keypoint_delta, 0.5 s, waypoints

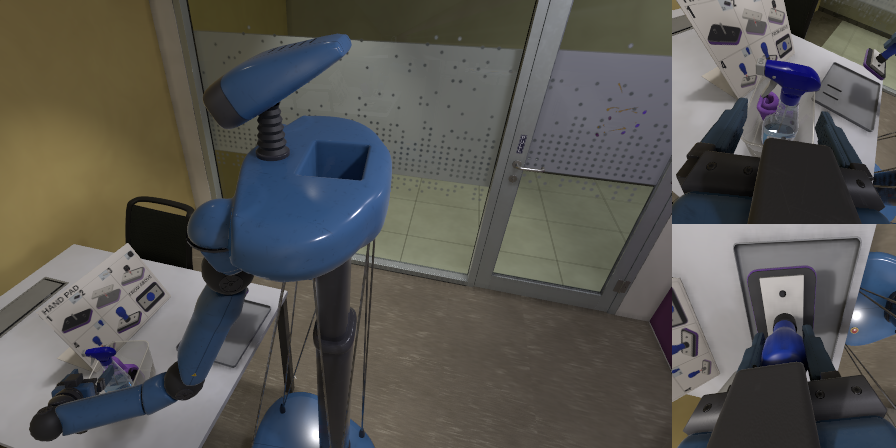R -399 1075 1153, -24 97 6, 96 25 -14, 46. L -709 1024 724, -12 41 91, 99 0 14, 88. Base. Camera 1281, 0 56 83, 100 0 0

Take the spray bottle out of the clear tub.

R500501501509502498490497500 L496510520498500501498500499 B500500500
